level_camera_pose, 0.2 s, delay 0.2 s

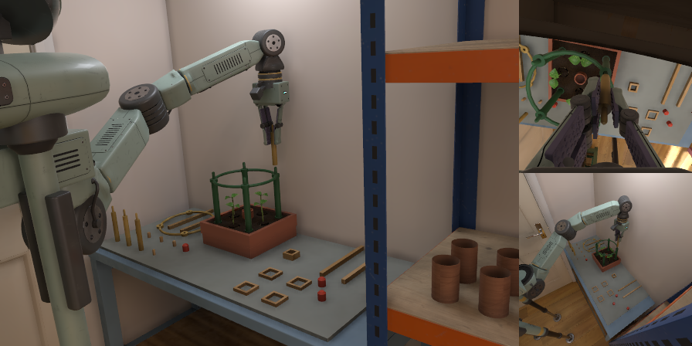R 19 248 1306, -1 100 1, 85 1 -53, 11. Base. Camera 543, -2 25 97, 100 7 0
R505562577499600501585501447011 B500500500

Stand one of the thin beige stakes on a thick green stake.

R505563577499600500585501447009
